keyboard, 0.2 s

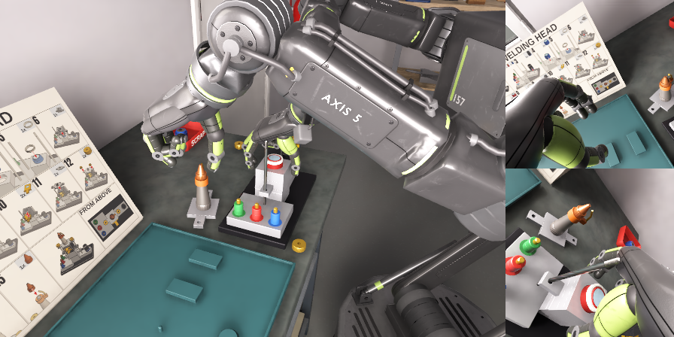R 46 407 658, 9 97 20, -93 1 37, 76, tips 15 1 124, 23 92 125, 7 93 125, -10 41 64, -22 40 58. L -81 263 444, 6 98 17, 93 0 -36, 44, tips 15 -17 124, 24 -76 125, 6 -76 126, -10 -41 66, -21 -39 59. Base. Camera 507, 1 53 85, 100 -1 0

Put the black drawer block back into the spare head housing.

R> r25 ring 0 -1 1
